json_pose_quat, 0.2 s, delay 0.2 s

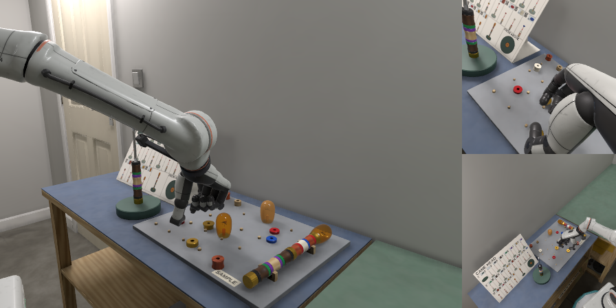R 554 2 77, -15 23 -96, 84 55 0, 23, tips 24 35 155, 24 98 157, 9 62 105, -14 57 94, -30 55 85. Base. Camera 220 -689 429, 54 80 -24, 83 -56 0
{"arm": {"position": [0.554, 0.002, 0.077], "rotation": [0.122, -0.471, -0.871, -0.065], "gripper": 0.023, "thumb": [0.024, 0.035, 0.155], "index": [0.024, 0.098, 0.157], "middle": [0.009, 0.062, 0.105], "ring": [-0.014, 0.057, 0.094], "little": [-0.030, 0.055, 0.085]}, "base": [0.000, 0.000, 0.000]}

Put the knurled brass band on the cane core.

{"arm": {"position": [0.553, -0.023, 0.029], "rotation": [0.118, -0.479, -0.868, -0.062], "gripper": 0.024, "index": [0.023, 0.097, 0.157], "middle": [0.009, 0.062, 0.104]}}
